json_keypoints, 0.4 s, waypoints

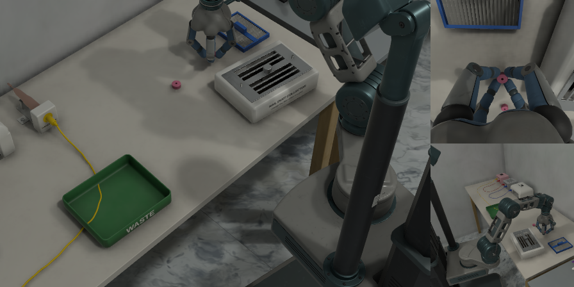R 614 31 36, -1 0 -100, -80 61 1, 18, tips 0 -19 157, 19 0 157, 0 18 156, -18 0 157. Camera -535 851 1290, 53 -39 -75, -58 -81 1
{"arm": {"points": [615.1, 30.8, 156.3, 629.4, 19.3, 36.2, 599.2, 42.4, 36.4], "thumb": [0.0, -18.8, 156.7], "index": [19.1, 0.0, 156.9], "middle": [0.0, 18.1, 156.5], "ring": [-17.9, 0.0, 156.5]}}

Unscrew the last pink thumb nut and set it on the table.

{"arm": {"points": [617.2, 31.5, 135.8, 626.3, 24.9, 15.8, 608.0, 39.0, 15.9], "thumb": [0.0, -16.8, 155.7], "index": [15.1, 1.0, 154.9], "middle": [-1.0, 15.3, 154.6], "ring": [-13.9, 1.0, 154.5]}}
